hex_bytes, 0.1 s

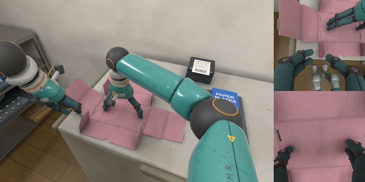R -55 472 400, 0 100 1, -95 0 32, 126, tips 0 -73 145, 12 71 146, -12 72 147. L -211 382 330, 23 94 25, 93 -13 -35, 29, tips 0 24 146, 12 -22 147, -12 -23 146. Base. Camera 1269, 0 68 74, 100 0 0

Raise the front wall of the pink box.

80080080080080080000C8008008008008008008008008007EE7FB8148028247FDC33800800800800800800800800800800800800
